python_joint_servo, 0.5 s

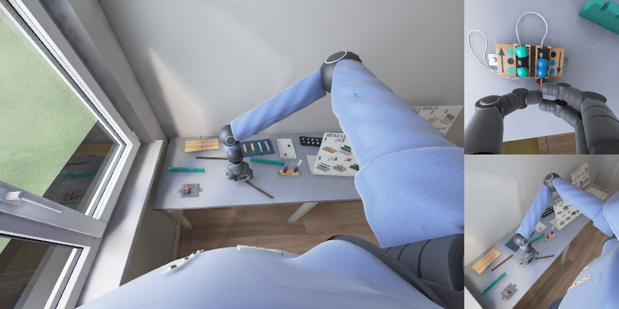R joints 89 20 -125 114 -68 -14 -84, 568 -104 30, 0 -18 -98, -4 -98 18, 0, tips 0 -10 158, 15 8 160, -15 6 159. Torso joints 719. Camera 132 -11 845, 61 -5 -79, -9 -100 0
arm.servo_j([1.554, 0.347, -2.177, 1.992, -1.195, -0.251, -1.473])
arm.gripper.move(0.000)
arm.move_thumb(0.000, -0.010, 0.158)
arm.move_index(0.015, 0.008, 0.160)
arm.move_middle(-0.015, 0.006, 0.159)
torso.move(0.719)

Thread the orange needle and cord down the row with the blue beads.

arm.servo_j([1.531, 0.343, -2.173, 2.082, -1.215, -0.290, -1.342])
arm.move_thumb(0.000, -0.005, 0.156)
arm.move_index(0.015, 0.002, 0.157)
arm.move_middle(-0.015, 0.005, 0.158)
